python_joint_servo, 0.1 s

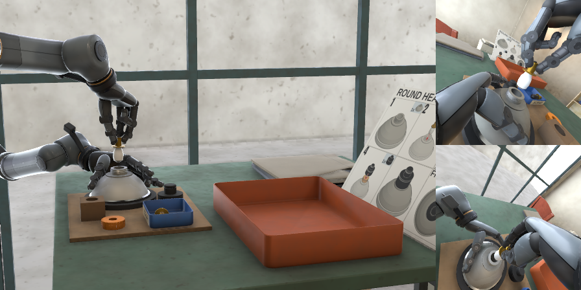R joints 81 80 -74 126 90 -48 15, 535 -104 159, 0 1 -100, 63 78 0, 5, tips 17 36 123, 24 58 124, 6 59 125, -14 42 56. L joints 12 19 -44 110 8 -31 86, 537 -104 51, 11 -91 -40, -99 -8 -9, 96, tips 21 16 121, 31 -120 117, 6 -109 123, -22 -144 97. Torso joints 558. Base. Camera 590 -1480 388, 13 98 -18, 99 -13 -1
right.servo_j([1.410, 1.401, -1.283, 2.195, 1.579, -0.831, 0.269])
right.gripper.move(0.005)
right.move_thumb(0.017, 0.036, 0.123)
right.move_index(0.024, 0.058, 0.124)
right.move_middle(0.006, 0.059, 0.125)
right.move_ring(-0.014, 0.042, 0.056)
left.servo_j([0.213, 0.326, -0.772, 1.925, 0.135, -0.540, 1.496])
left.gripper.move(0.096)
left.move_thumb(0.021, 0.016, 0.121)
left.move_index(0.031, -0.120, 0.117)
left.move_middle(0.006, -0.109, 0.123)
left.move_ring(-0.022, -0.144, 0.097)
torso.move(0.558)
base.move(0.000, 0.000, 0.000)

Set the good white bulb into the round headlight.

right.servo_j([1.409, 1.400, -1.283, 2.190, 1.581, -0.829, 0.264])
right.gripper.move(0.000)
right.move_thumb(0.018, 0.051, 0.118)
right.move_index(0.023, 0.051, 0.122)
right.move_middle(0.006, 0.051, 0.121)
right.move_ring(-0.013, 0.042, 0.056)
left.servo_j([0.214, 0.327, -0.773, 1.914, 0.144, -0.544, 1.497])
left.move_thumb(0.017, 0.006, 0.124)
left.move_middle(0.006, -0.096, 0.125)
